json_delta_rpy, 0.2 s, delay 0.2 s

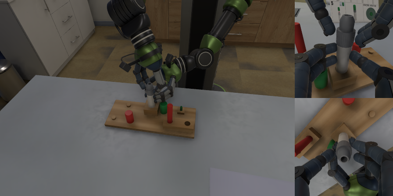R 584 -20 123, 0 -1 -100, -42 -91 1, 30, tips 0 -24 145, 12 24 147, -12 23 147. L 575 -20 79, 97 -17 -16, -17 -98 0, 17, tips 0 17 145, 12 -18 146, -12 -17 146. Base. Camera 978 182 520, -62 -34 -71, -41 91 -8

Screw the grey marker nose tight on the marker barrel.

{"right": {"position": {"x": -0.1, "y": -0.2, "z": -0.3}, "rotation": {"roll": 0.0, "pitch": 0.2, "yaw": 22.4}}, "left": {"grip": 0.02}}
